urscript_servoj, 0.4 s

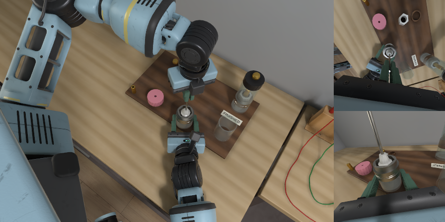R joints 80 -6 -79 78 -151 22 22, 486 296 37, 33 91 -26, 94 -34 0, 57. L joints -22 130 56 104 114 -84 -47, 488 296 184, 0 0 -100, 100 -3 0, 5. Torso joints 403. Base. Camera 310 -16 774, 16 43 -89, 94 -33 1
servoj([1.4009, -0.1017, -1.3705, 1.3595, -2.6278, 0.3829, 0.3866]) # right
rq_move(122) # right
servoj([-0.3910, 2.2618, 0.9797, 1.8150, 1.9866, -1.4656, -0.8196]) # left
rq_move(243) # left
set_torso([0.403])
set_base([0.000, 0.000, 0.0000])

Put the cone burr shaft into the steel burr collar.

servoj([1.4019, -0.1018, -1.3709, 1.3595, -2.6264, 0.3842, 0.3869]) # right
rq_move(148) # right
servoj([-0.4051, 2.2588, 0.9696, 1.8259, 1.9724, -1.4438, -0.8140]) # left
rq_move(255) # left
